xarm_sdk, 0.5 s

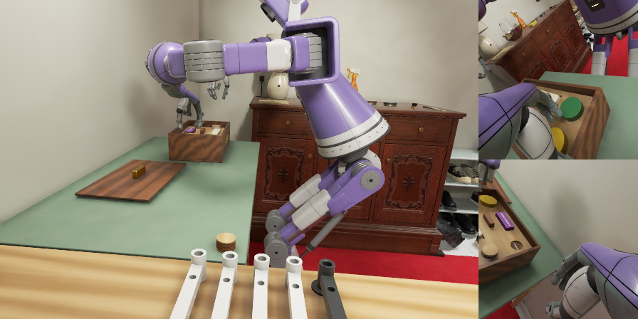R 400 -340 955, 0 1 -100, 88 47 0, 26, tips 15 26 124, 24 67 125, 6 68 125, -10 40 66. L 436 87 888, -2 3 -100, 57 82 1, 62, tips 14 -8 125, 24 -85 125, 6 -85 125, -10 -40 63. Base. Camera 169 1154 1072, 8 -96 -27, -99 -9 4
right.set_servo_cartesian([400.3, -340.3, 955.3, 179.9, -0.5, 117.8])
right.set_gripper_position(229)
right.move_thumb(15.2, 26.3, 124.4)
right.move_index(23.7, 67.0, 125.4)
right.move_middle(6.4, 67.5, 125.2)
right.move_ring(-9.9, 40.0, 65.9)
left.set_servo_cartesian([435.9, 86.5, 887.9, 179.4, -1.9, 145.5])
left.set_gripper_position(550)
left.move_thumb(14.4, -8.1, 124.6)
left.move_index(23.6, -85.3, 125.3)
left.move_middle(5.8, -85.2, 125.5)
left.move_ring(-9.9, -40.1, 63.4)
base.move(0.0, 0.0, 0.0)

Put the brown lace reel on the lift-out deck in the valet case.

right.set_servo_cartesian([400.0, -339.7, 955.9, 180.0, -0.4, 117.8])
right.set_gripper_position(230)
right.move_thumb(14.8, 26.1, 125.1)
right.move_index(23.9, 66.8, 125.7)
right.move_middle(6.4, 67.8, 125.6)
right.move_ring(-10.0, 40.0, 66.0)
left.set_servo_cartesian([378.4, 198.4, 885.8, 179.3, -0.5, 160.7])
left.set_gripper_position(557)
left.move_thumb(14.5, -8.0, 124.6)
left.move_index(23.6, -85.5, 125.3)
left.move_middle(5.8, -85.4, 125.5)
left.move_ring(-9.9, -40.7, 65.7)
base.move(-0.2, 0.0, 0.0)
